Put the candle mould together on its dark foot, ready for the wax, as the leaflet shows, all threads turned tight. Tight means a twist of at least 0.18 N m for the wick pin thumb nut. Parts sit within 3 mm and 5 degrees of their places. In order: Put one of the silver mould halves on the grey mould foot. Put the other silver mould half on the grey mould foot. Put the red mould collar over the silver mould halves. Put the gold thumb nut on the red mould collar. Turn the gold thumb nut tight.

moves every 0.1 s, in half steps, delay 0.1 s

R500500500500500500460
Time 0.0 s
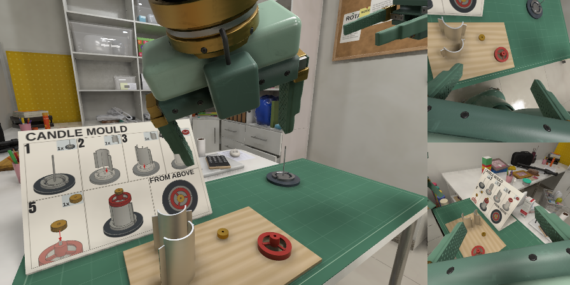C513 R572470356408533521509465593110e660503378 L510511310522577559595469505110e448506241

R495504498500500500460
R486510497497498499460
R467524493495496498460 L501498497
R448540492490492497464
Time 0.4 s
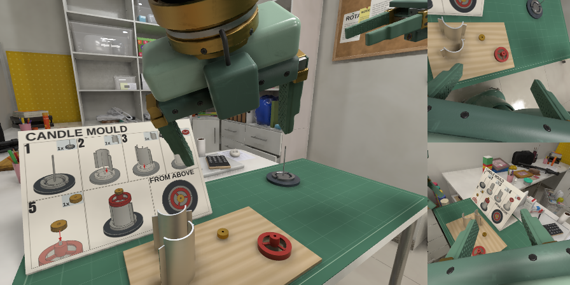C513 R570471356408534520508466594053e659503379 L510511310522577559595469505110e448506241

R430552491488490496500
R417562490485490495500
R409566488485488495500
R409568486485488495500
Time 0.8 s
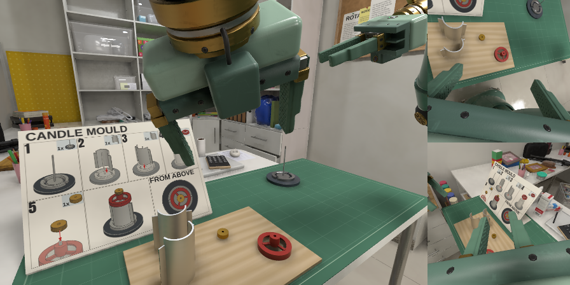C513 R554483355408538510500475597032e649508383 L510511310522577559595469505110e448505241

R411568485485488495500
R411568485486488492500
R413572480488488492500
R419574474490488491500
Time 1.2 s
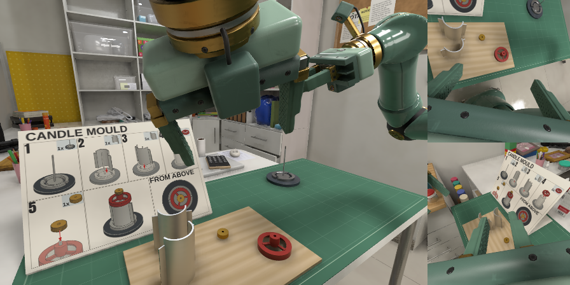C513 R535497352410543498490485598032e633517386 L510511310522577559595469505110e448505241

R424576465492488490500
R428578459494490490500
R433582455496490489500
R434582453498490488500
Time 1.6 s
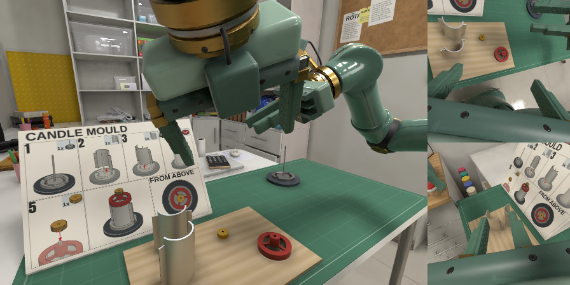C513 R519513345414549488482492598032e619525385 L510511310522577559595469505110e448505241

R434580453499490487500
R434582453499488486500
R434582453499488486500
R435582454499490487500
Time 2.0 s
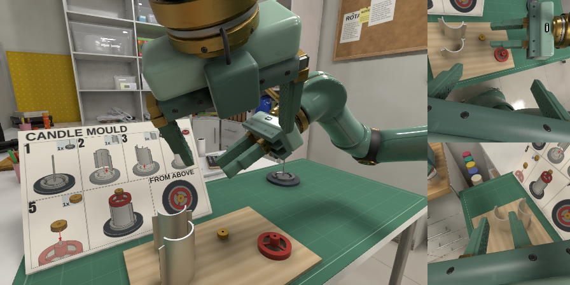C513 R505530336420557480473496596032e605531380 L510511310522577559595469505110e448505241

R441576459500490489500
R450568466499492492500
R462552474500494494500
R477534485
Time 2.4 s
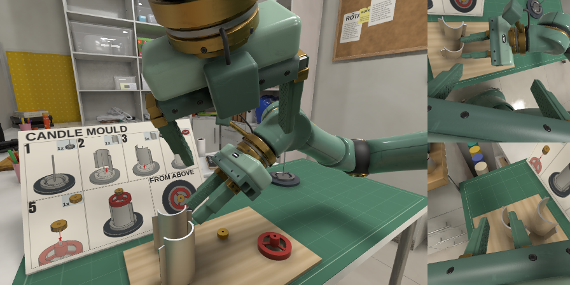C513 R493546328426563474466500594032e593537374 L510511310522577559595469505110e448505241

R487516494
R497506497
hold
hold
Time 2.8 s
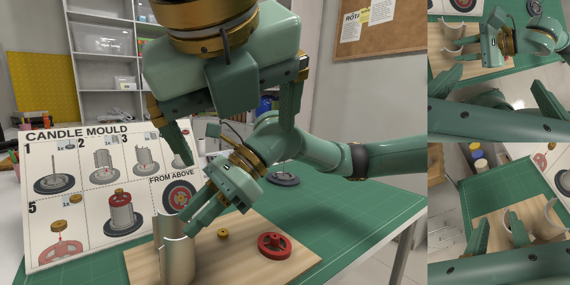C513 R490549326427563474466500594032e591539371 L510511310522577559595469505110e448506241

R500500500
R497504503499500498500
R493510505
R489518504497498499500
R487528501
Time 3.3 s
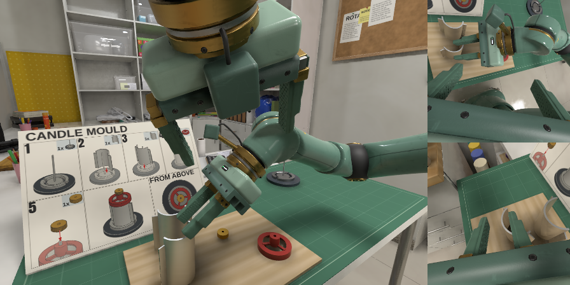C513 R490550327428564473466500594032e590539371 L510511310522577559595469505110e448506241

R485532499
R487532499
R490524497500500500500
R495514498
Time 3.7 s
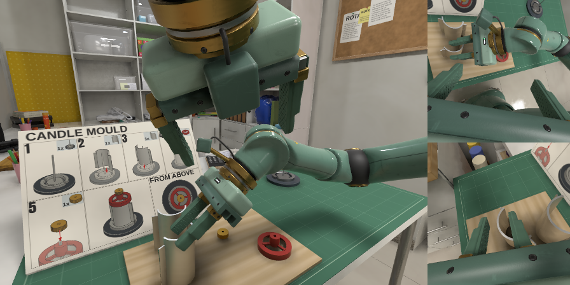C513 R487557327428564472465502594032e590542369 L510511310522577559595469505110e448506241

R497506499
hold
hold
hold
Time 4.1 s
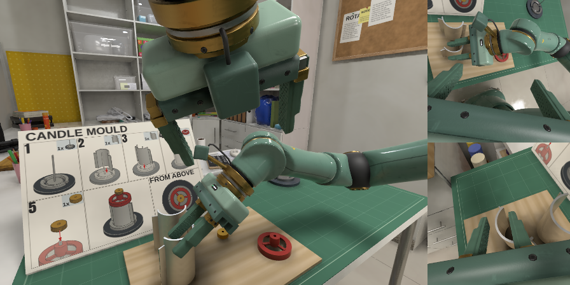C513 R486559327428564472465502594032e589543368 L510511310522577559595469505110e448506241

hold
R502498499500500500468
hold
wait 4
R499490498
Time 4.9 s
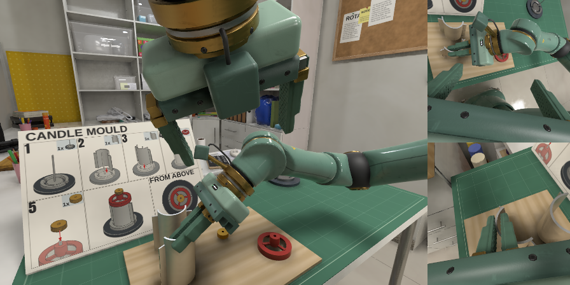C513 R486559327428564472465502594008e589543368 L510511310522577559595469505110e448506241

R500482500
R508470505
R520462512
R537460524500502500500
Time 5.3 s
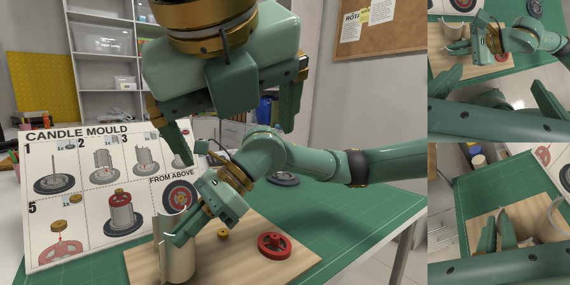C513 R486557327428564472465502594008e589541369 L510511310522577559595469505110e448506241

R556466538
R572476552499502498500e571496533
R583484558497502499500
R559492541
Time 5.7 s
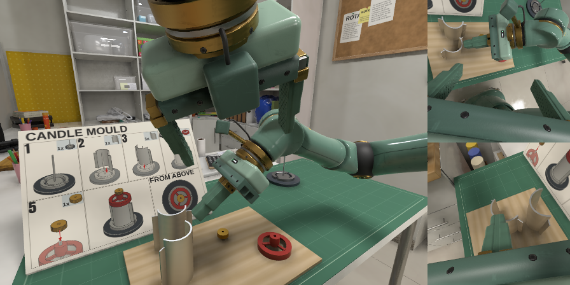C513 R497549335428564473466501594000e599538375 L510511310522577559595469505110e448506240

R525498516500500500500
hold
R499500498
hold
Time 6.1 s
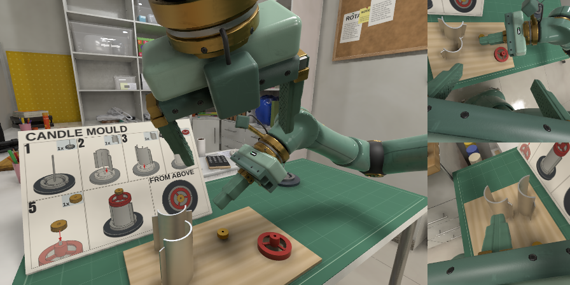C513 R504548340427563473467502594000e607539378 L510511310522577559595469505110e448506240

R502498499500500500532
R494498496
R485496489
R470492477502498499500
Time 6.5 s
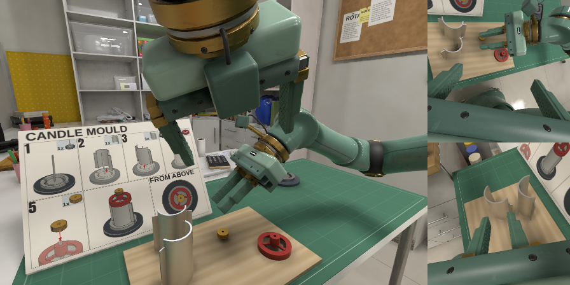C513 R505548340428564473467502594027e607538378 L510511310522577559595469505110e448506241

R455490462503498501500
R448494454503498501500
R448502454503498501500
R458506465
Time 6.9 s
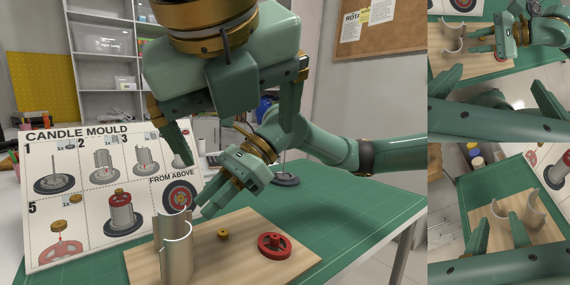C513 R497546334428564473466501594032e596537375 L510511310522577559595469505110e448505241

R474508478
R489508489
R498504494
hold
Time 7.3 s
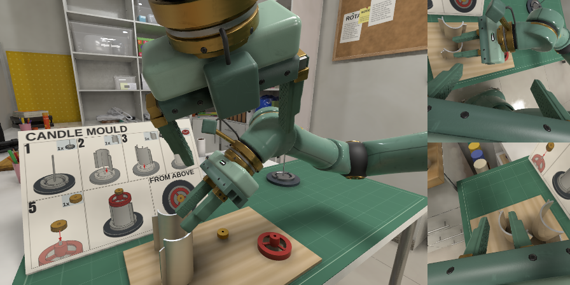C513 R489548328428564473465500594032e590538371 L510511310522577559595469505110e448505241

hold
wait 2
R497504499
R495512498
R492522497499498498500
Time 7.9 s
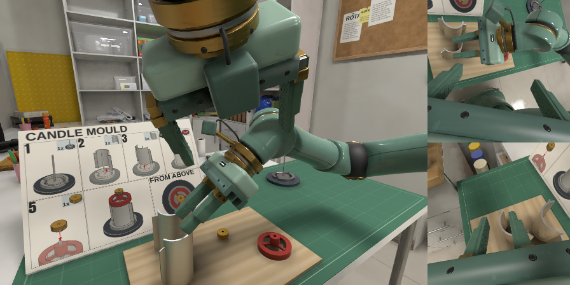C513 R489549328428564473465500594032e589538371 L510511310522577559595469505110e448506241

R490530495
R487536494
R489536494
R490526495
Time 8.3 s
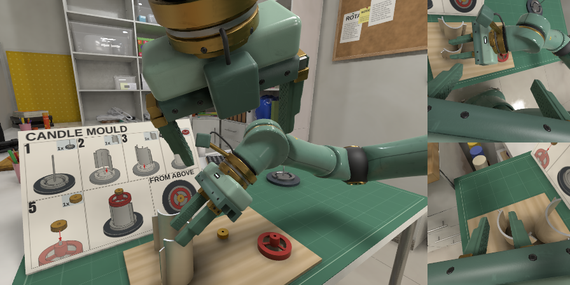C513 R487554327429564472464501593032e589541369 L510511310522577559595469505110e448506241

R495514498
R497506499
hold
hold
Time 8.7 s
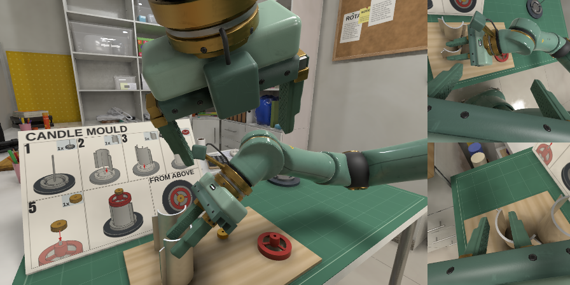C513 R485559326429564472464501593032e588543368 L510511310522577559595469505110e448506241

hold
hold
R502498499
hold
R502496499
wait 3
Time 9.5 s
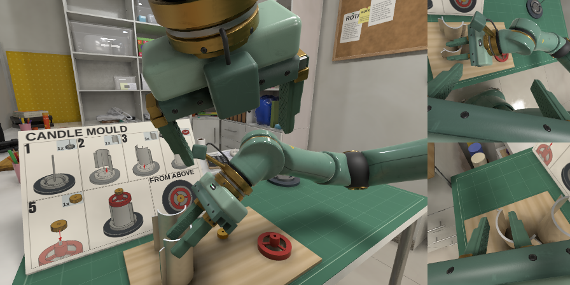C513 R485559326429564472464501593032e588543368 L510511310522577559595469505110e448506241

R500500500500500500468
hold
hold
hold
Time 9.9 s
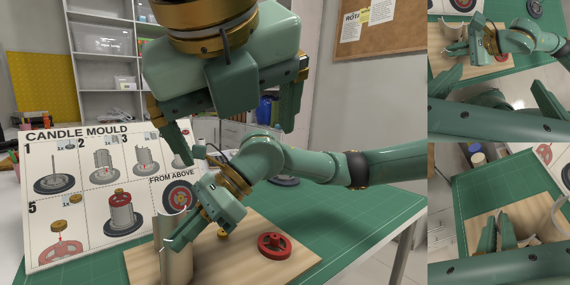C513 R485559326429564472465501593008e588543368 L510511310522577559595469505110e448506241

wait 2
R501490497
R502480499
R509468507
R520464518500502500500
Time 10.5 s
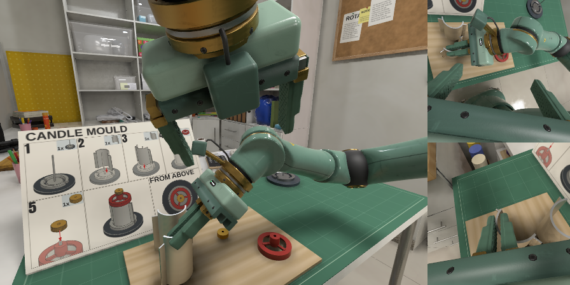C513 R485557326429564472464501593008e588542368 L510511310522577559595469505110e448506241

R538466537498504501500
R554472552498506501500
R571484567500506500500
R579492577499506498500
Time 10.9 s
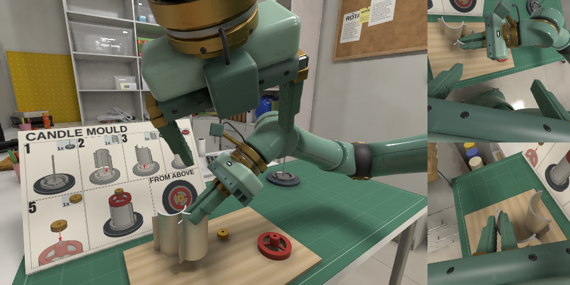C513 R494550335427564474468501595008e595539373 L510511310522577559595469505110e448506240

R583498581499506498500
R585498581500508500500
R585498581500508500500
R585498581500508500500
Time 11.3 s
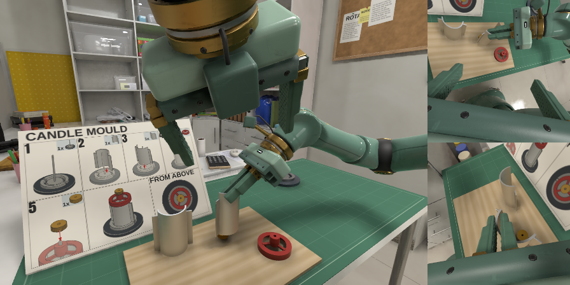C513 R512549351426564478473501596008e615538380 L510511310522577559595469505110e448506240

R586498583500508500500
R586498583500508500500
R586500583499506498500
R584498583499508498500
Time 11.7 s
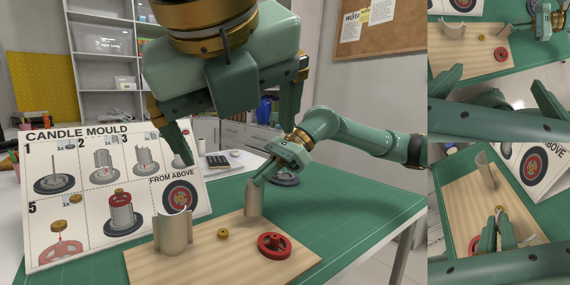C513 R530549368425564483478501598008e637535380 L510511310522577559595469505110e448506240

R584498583500508500500
R586500583500508500500
R588500582500508500500
R586498584500508500500
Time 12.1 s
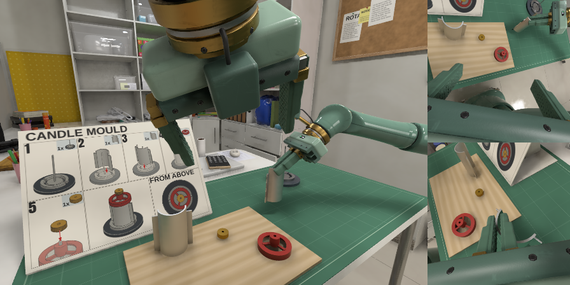C513 R547549385424564487483501599008e655529377 L510511310522577559595469505110e448506240

R586498583500508500500
R586500583500508500500
R580500585501510497500
R573498589501514497500
